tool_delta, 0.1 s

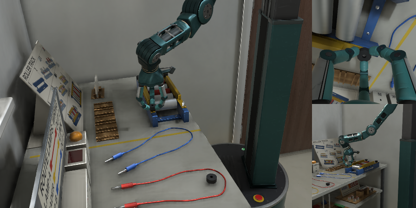R -40 531 1008, -1 100 0, 1 0 -100, 23, tips 0 -19 150, 17 10 151, -17 10 151. Base. Camera 603, -2 46 89, 100 5 0

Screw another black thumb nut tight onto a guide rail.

R499502500500501557485t500519490i474485483m526485483 B500500500
